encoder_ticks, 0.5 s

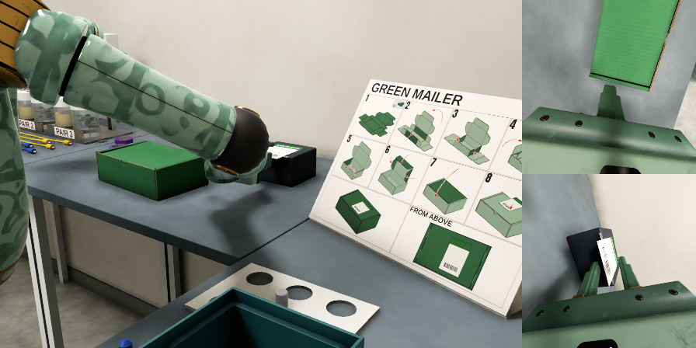R joints 63 36 -86 82 -23 -45 33, 684 -177 81, 97 18 -17, 17 -1 98, 34. L joints 75 40 -62 90 107 -100 -22, 569 193 147, 20 -26 -94, -97 9 -24, 0. Torso joints 342. Base. Camera -252 -832 392, 77 56 -30, 58 -81 -1
2764,2456,1069,2979,1792,1536,2422,34,2897,2507,1341,3075,3262,906,1795,0,342,0,0,2048

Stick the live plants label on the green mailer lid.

2764,2456,1069,2979,1793,1535,2421,0,2897,2507,1341,3074,3262,906,1795,0,342,0,0,2048
